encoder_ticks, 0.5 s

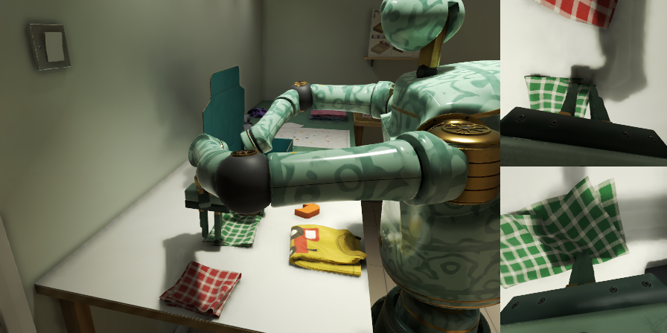R joints 104 22 -105 100 113 -90 105, 490 -67 794, 0 -2 -100, 1 -100 2, 0. L joints 100 22 -98 85 -122 96 124, 565 96 807, 1 0 -100, 100 1 1, 22. Torso joints 212. Base. Camera 284 767 1266, 24 -90 -37, -97 -26 0
3227,2294,851,3186,3337,1018,3243,0,3189,2304,933,3011,656,3139,3461,22,212,0,0,2048

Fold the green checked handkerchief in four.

3225,2293,850,3184,3335,1019,3243,0,3180,2302,937,3016,652,3128,3468,22,212,0,0,2048
